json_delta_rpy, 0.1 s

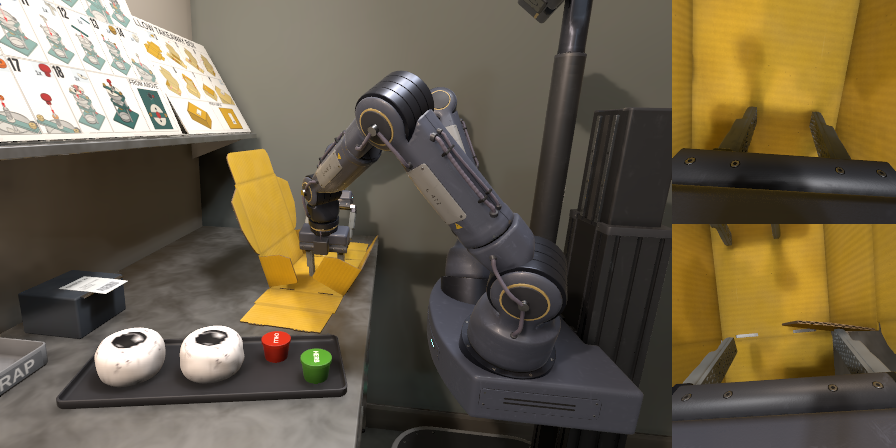R 444 -237 70, 4 39 -92, 99 -10 0, 110. L 425 -75 17, -2 -27 -96, -100 6 0, 60. Base. Camera 290 839 365, 12 -96 -24, -99 -13 3

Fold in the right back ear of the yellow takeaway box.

{"right": {"position": {"x": 1.8, "y": 12.6, "z": -5.0}, "rotation": {"roll": -1.4, "pitch": 0.4, "yaw": 0.0}}, "left": {"grip": 0.55}}
